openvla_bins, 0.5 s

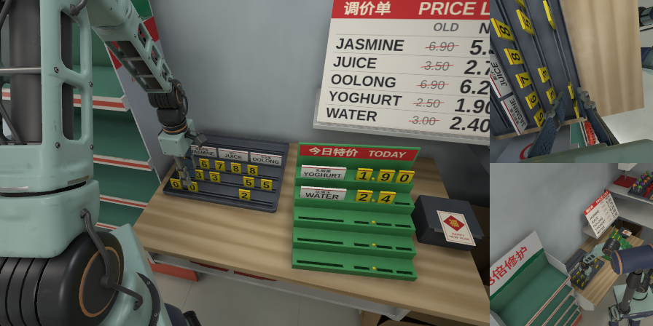R -172 39 813, 5 72 69, -24 68 -69, 26. Base. Camera 658, -5 -73 -68

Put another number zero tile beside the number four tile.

130 143 143 128 128 128 48 128 128 128
